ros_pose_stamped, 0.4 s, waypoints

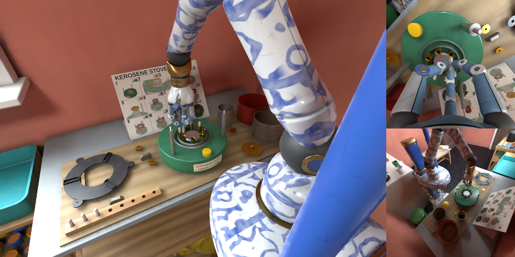R 463 95 953, 0 0 -100, 90 44 0, 5, tips 0 -10 146, 10 5 146, -9 5 146. Base. Camera -107 336 1366, 73 -36 -58, -46 -89 -3
pose: {position: {x: 0.4627, y: 0.0951, z: 0.9527}, orientation: {x: -0.527, y: -0.850, z: -0.001, w: 0.000}}
gripper: {position: 0.0047}
thumb: {thumb_x: 0.0000, thumb_y: -0.0100, thumb_z: 0.1459}
index: {index_x: 0.0096, index_y: 0.0050, index_z: 0.1462}
middle: {middle_x: -0.0089, middle_y: 0.0048, middle_z: 0.1460}
base: {forward: 0.0000, left: 0.0000, turn_left: 0.000}

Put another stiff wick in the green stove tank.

pose: {position: {x: 0.4619, y: 0.0953, z: 0.9462}, orientation: {x: -0.530, y: -0.848, z: 0.000, w: -0.002}}
gripper: {position: 0.0000}
thumb: {thumb_x: 0.0000, thumb_y: -0.0006, thumb_z: 0.1404}
index: {index_x: -0.0026, index_y: -0.0028, index_z: 0.1382}
middle: {middle_x: 0.0039, middle_y: -0.0015, middle_z: 0.1389}
base: {forward: 0.0000, left: 0.0001, turn_left: 0.000}
